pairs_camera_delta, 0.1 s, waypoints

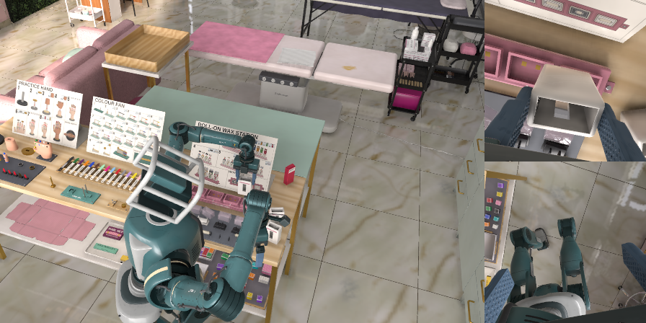R 40 274 1369, -4 77 63, 19 63 -76, 110. L 16 85 1978, -3 77 64, 96 20 -19, 63. Base. Camera 1466, 4 -77 -63

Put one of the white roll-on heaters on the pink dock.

R: position x=+0 y=+0 z=+0 rotation rx=+0.0 ry=+0.0 rz=+0.0 | L: position x=-60 y=+22 z=+20 rotation rx=-0.4 ry=+1.7 rz=+2.0 grip=-9 | base forward=+0 left=+0 turn_left=+0.0
